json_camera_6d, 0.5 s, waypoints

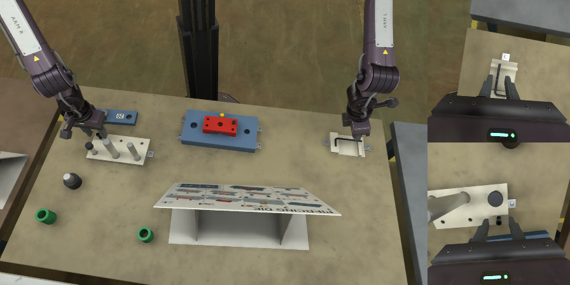R -401 -31 978, 1 46 89, -99 -12 7, 43. L 477 -32 954, 35 45 82, -6 89 -46, 26. Base. Camera 902, -1 -47 -89
{"right": {"position": [-0.401, -0.031, 0.978], "rotation": [-0.141, 0.878, -0.458, -0.990, -0.121, 0.072], "gripper": 0.043}, "left": {"position": [0.477, -0.032, 0.954], "rotation": [0.937, -0.114, -0.331, -0.055, 0.885, -0.462], "gripper": 0.026}, "base": [0.000, 0.000, 0.000]}

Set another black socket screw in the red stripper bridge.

{"right": {"position": [-0.401, -0.030, 0.978], "rotation": [-0.141, 0.876, -0.461, -0.990, -0.123, 0.070], "gripper": 0.003}, "left": {"position": [0.477, -0.032, 0.954], "rotation": [0.938, -0.113, -0.329, -0.055, 0.885, -0.462], "gripper": 0.026}, "base": [0.000, 0.000, 0.000]}
